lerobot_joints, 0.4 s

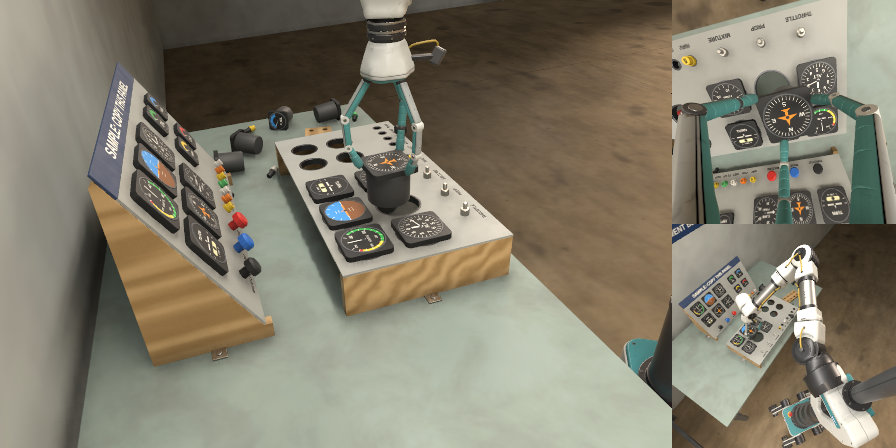R joints 51 122 -90 127 86 -51 13, 171 -624 994, 1 0 -100, 99 -12 1, 89, tips 0 -51 199, 43 26 199, -45 26 200. Torso joints 510. Base. Camera 988 -411 1392, -79 -31 -53, -32 94 -8
{"j1.pos": 51.4, "j2.pos": 122.0, "j3.pos": -89.7, "j4.pos": 126.6, "j5.pos": 85.7, "j6.pos": -51.4, "j7.pos": 13.3, "grip.pos": 51, "thumb_x.pos": 0.0, "thumb_y.pos": -50.9, "thumb_z.pos": 198.9, "index_x.pos": 43.4, "index_y.pos": 26.3, "index_z.pos": 199.5, "middle_x.pos": -44.6, "middle_y.pos": 26.2, "middle_z.pos": 199.5, "t1.pos": 509.9, "forward.pos": 0.0, "left.pos": 0.0, "turn_left.pos": 0.0}

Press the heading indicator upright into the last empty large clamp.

{"j1.pos": 50.9, "j2.pos": 124.2, "j3.pos": -97.1, "j4.pos": 128.7, "j5.pos": 80.6, "j6.pos": -45.2, "j7.pos": 17.0, "grip.pos": 43, "thumb_x.pos": 0.0, "thumb_y.pos": -21.9, "thumb_z.pos": 194.4, "index_x.pos": 8.6, "index_y.pos": 2.6, "index_z.pos": 191.5, "middle_x.pos": -8.7, "middle_y.pos": 2.6, "middle_z.pos": 191.5, "t1.pos": 510.9, "forward.pos": 0.0, "left.pos": 0.1, "turn_left.pos": 0.0}
